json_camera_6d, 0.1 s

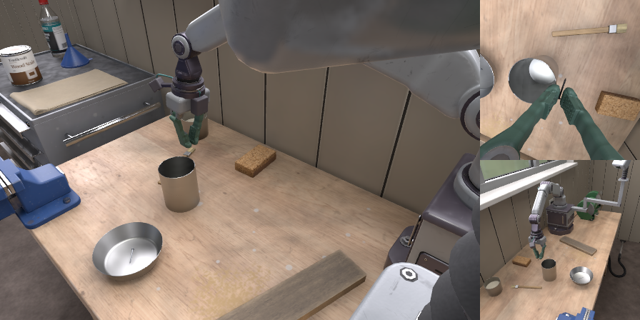R -117 -47 775, -8 80 59, 67 -40 63, 4. Camera 558, -3 -81 -58
{"arm": {"position": [-0.117, -0.047, 0.775], "rotation": [-0.738, -0.447, 0.506, 0.670, -0.399, 0.626], "gripper": 0.004}}

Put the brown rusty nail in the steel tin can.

{"arm": {"position": [-0.135, -0.027, 0.750], "rotation": [-0.738, -0.435, 0.516, 0.671, -0.389, 0.631], "gripper": 0.004}}
